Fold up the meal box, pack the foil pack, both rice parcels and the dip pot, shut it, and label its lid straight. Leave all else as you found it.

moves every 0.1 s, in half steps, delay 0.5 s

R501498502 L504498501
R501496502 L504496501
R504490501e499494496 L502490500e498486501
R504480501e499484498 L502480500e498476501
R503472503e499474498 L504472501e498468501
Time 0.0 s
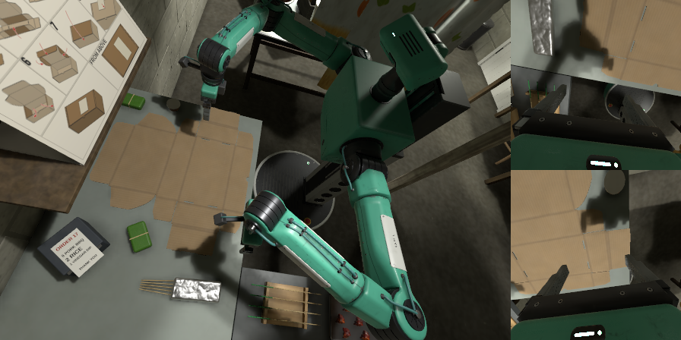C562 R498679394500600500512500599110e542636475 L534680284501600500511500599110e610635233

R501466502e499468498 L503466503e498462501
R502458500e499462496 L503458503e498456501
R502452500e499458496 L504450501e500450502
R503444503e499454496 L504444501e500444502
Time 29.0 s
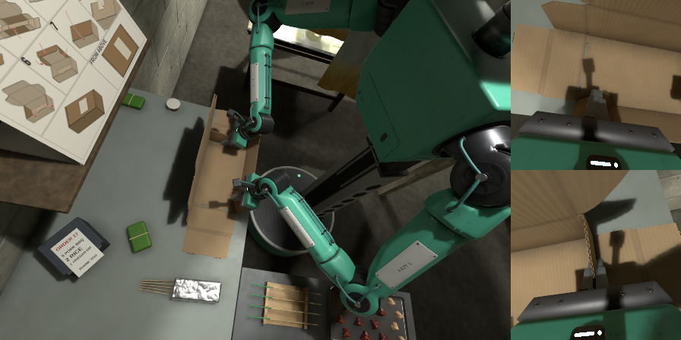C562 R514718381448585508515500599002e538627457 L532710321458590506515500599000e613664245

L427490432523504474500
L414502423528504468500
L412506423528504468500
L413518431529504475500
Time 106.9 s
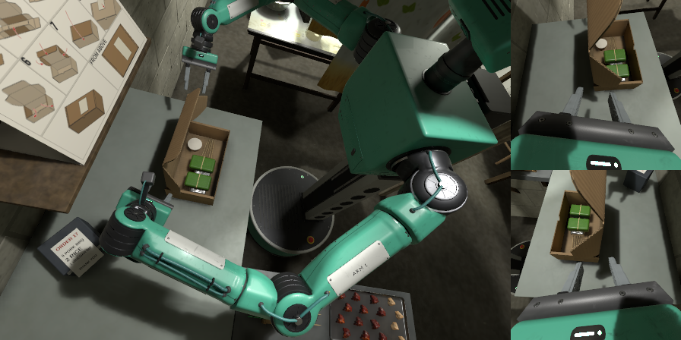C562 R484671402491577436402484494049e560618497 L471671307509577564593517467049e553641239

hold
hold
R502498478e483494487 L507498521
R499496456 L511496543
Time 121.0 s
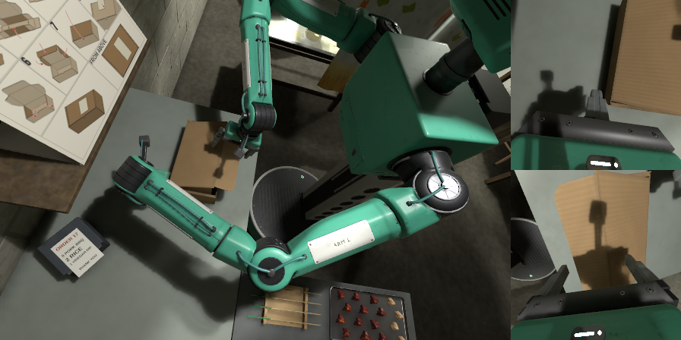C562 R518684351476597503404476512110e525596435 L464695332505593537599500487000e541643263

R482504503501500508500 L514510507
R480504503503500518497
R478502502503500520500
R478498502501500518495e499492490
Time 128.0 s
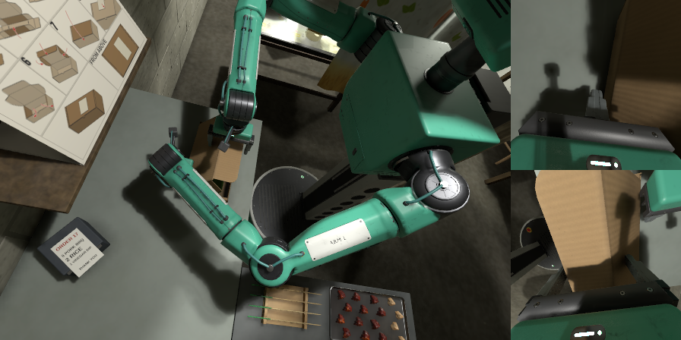C562 R517678351501600499401501514110e526597440 L478704343505593537599500486000e545650261

R512506499499500488500
R508502499499500492500
R504500500 L502498500
hold
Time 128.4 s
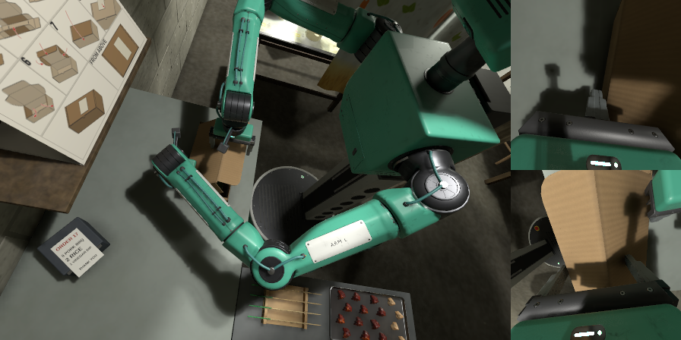C562 R519679351508600499401508514110e525599440 L480704343505593537599500486000e546651260

hold
hold
hold
R504500502
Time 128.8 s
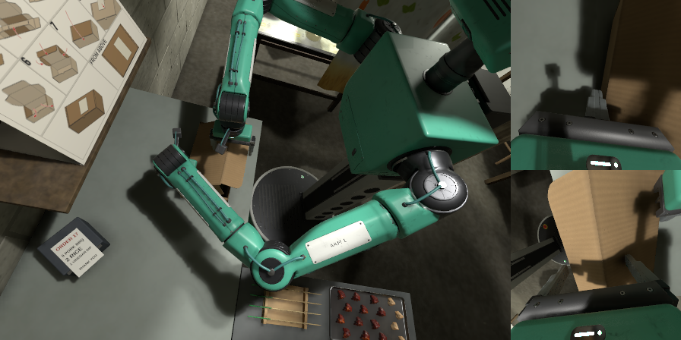C562 R520680351514599498402514513110e525601440 L480704343505593537599500486000e546651259

hold
hold
R502498502
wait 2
R498494502497500488494
R492490501496500476483
R490490501498500474500
R490494501497500480484
R488498501499500488500
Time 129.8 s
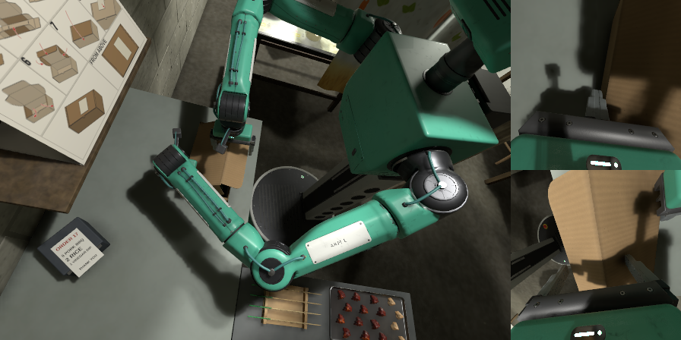C562 R520680351514599498402514513109e525601441 L480704343505593537599500486000e546651259

R488502503500500496496
R492504501501500510500
R496508502502500522496
R500508502502500528500e500476498
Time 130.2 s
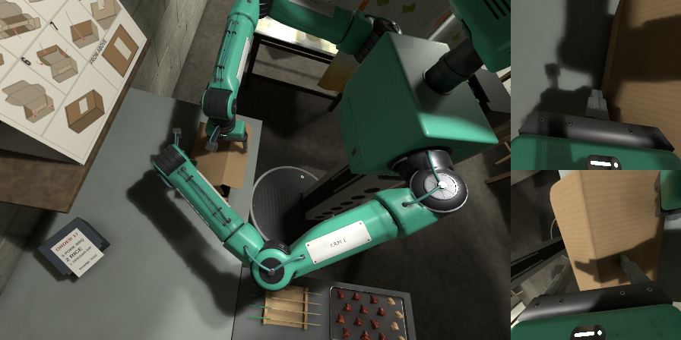C562 R518678351531595496406531513077e525605441 L480704343505593537599500486000e546651259

R500508502502500526496
R500508502504500524500
R498510502504500522495
R498508502502500522500
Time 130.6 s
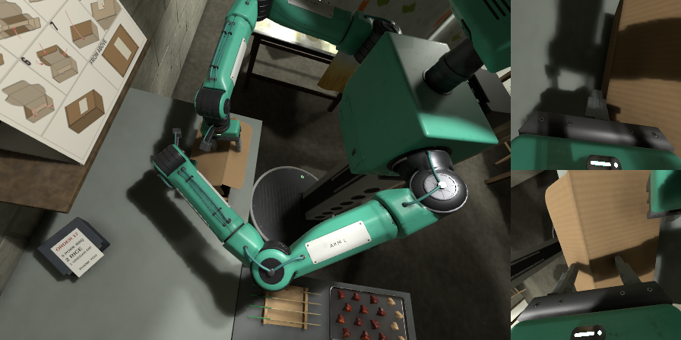C562 R516680352525597497404525513069e525605441 L480704343505593537599500486000e546651259

R498506500502500522495
R500508500502500522500
R500508500502500522495
R498508500504500522500
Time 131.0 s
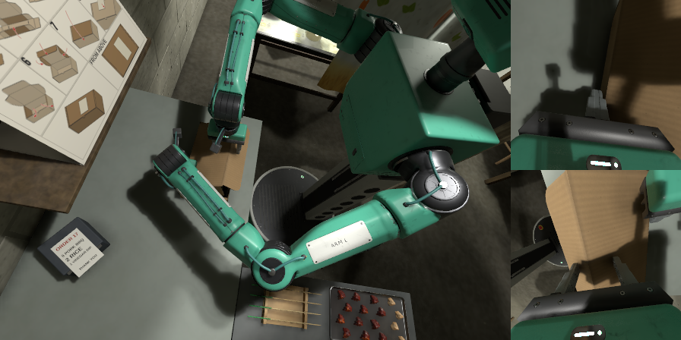C562 R516682352507600499401507514061e525600440 L480704343505593537599500486000e546651259

R496508502504500522494e497488480
R496508502502500522500e499486484
R496508502503500520500
R498506502503500514500
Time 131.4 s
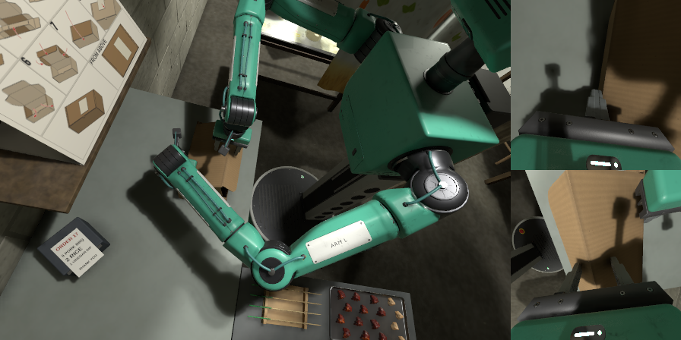C562 R515683352491600501401491514052e525598439 L480704343505593537599500486000e546651259

R496500502
hold
hold
R496500502500500500497
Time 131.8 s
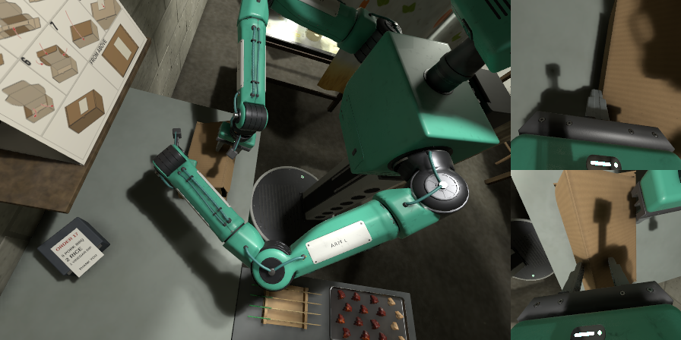C562 R515685352476597503404476513048e525595435 L480704343505593537599500486000e546651259

R494500502500498498495
R492500501500498498500
R492500501498498498494
R490500501500498504500
R490502503501500508500
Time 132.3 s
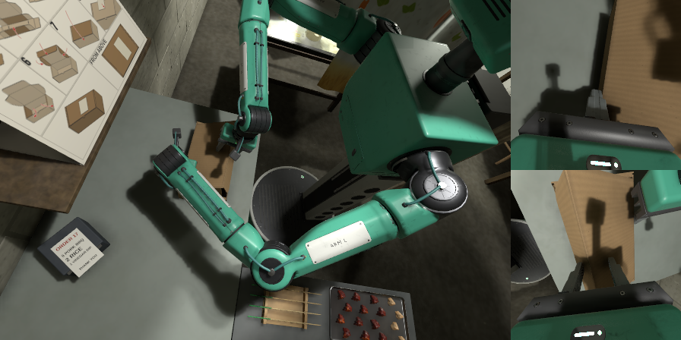C562 R515685352474597504404474513046e525595434 L480704343505593537599500486000e546651259

R492502501501500508500
hold
hold
R496508502501500508500
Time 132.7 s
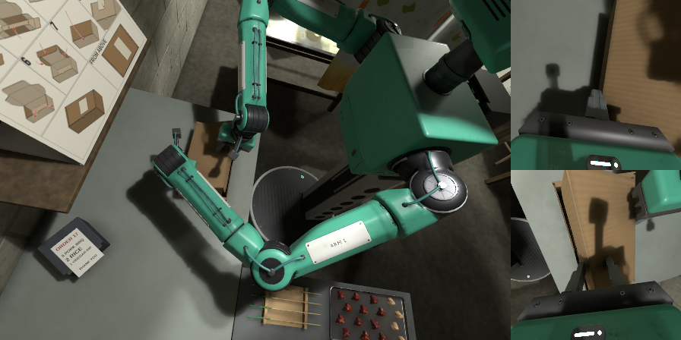C562 R514685352476597503404476511039e525595435 L480704343505593537599500487000e546651259

R500516502501500514500
R502518502501500516500
R502518502501500516500
R502518502503500516500
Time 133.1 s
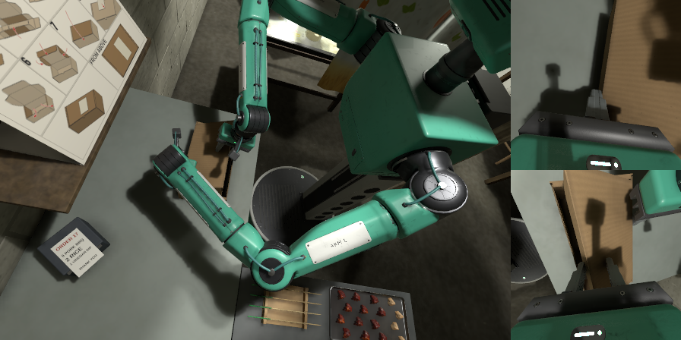C562 R513685352473596503404473510039e525595435 L480704343505593537599500487000e546651259

R504518502503500516500
R504518502501500514500
R504516500501500512500
hold
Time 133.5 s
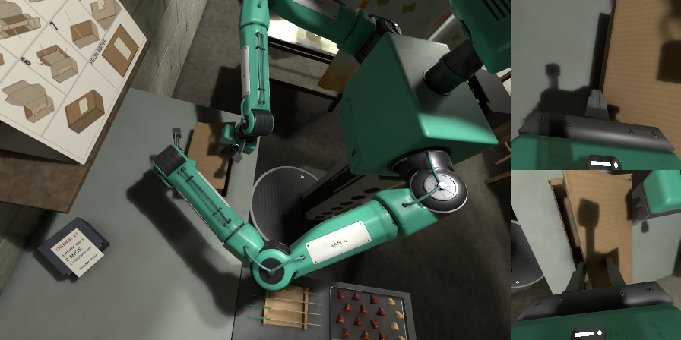C562 R514688352466594504407465510039e524596432 L480704343505593537599500487000e546651259

hold
hold
R506504500500500498515
R512506499500502494528
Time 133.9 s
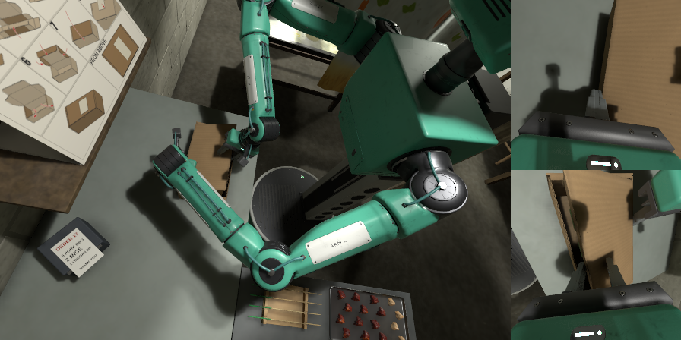C562 R515692352456590504411455510040e524598429 L480704343505593537599500487000e546651259

R516506497499502492500e500504496
R520504497499500492514
R520502499499500492500
R520504499499502492500
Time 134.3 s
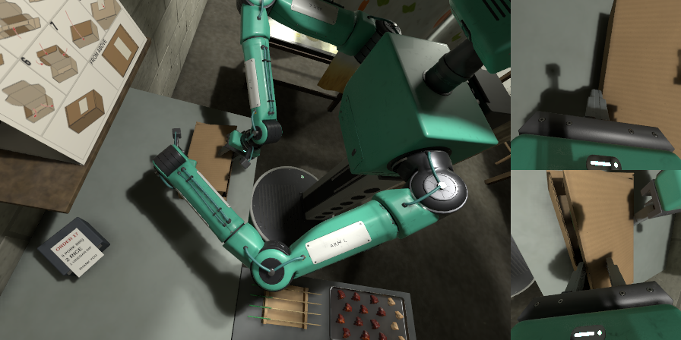C562 R516693352456589505411455510048e524599428 L480704343505593537599500486000e546651259

R516512499499500486500
R514518499497500482500
R510522499497500484500
R508524501499500488500
